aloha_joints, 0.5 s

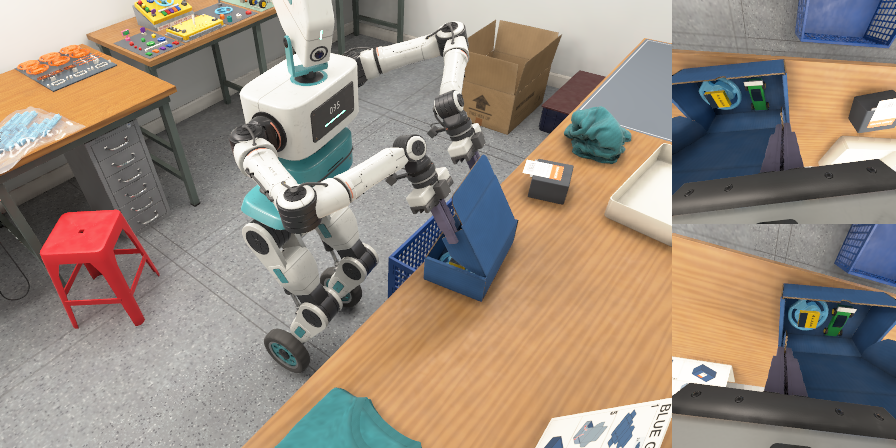R joints 93 32 -86 104 -115 85 74, 564 -109 178, 50 1 -86, 3 100 3, 2. L joints 110 32 -107 106 -106 72 82, 558 121 177, 51 2 -86, -8 100 -3, 2. Torso joints 315. Base. Camera 873 -993 1058, -45 59 -67, 83 56 -6
[1.914, 0.558, -1.860, 1.848, -1.847, 1.265, 1.438, 0.02, 1.622, 0.561, -1.502, 1.810, -2.002, 1.476, 1.294, 0.02, 0.315, 0.000, 0.000, 0.000]

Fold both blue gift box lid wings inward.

[1.780, 0.550, -2.078, 2.222, -2.622, 1.410, 2.042, 0.00, 1.452, 0.643, -1.729, 2.197, -2.733, 1.482, 1.737, 0.00, 0.314, 0.000, 0.000, 0.000]
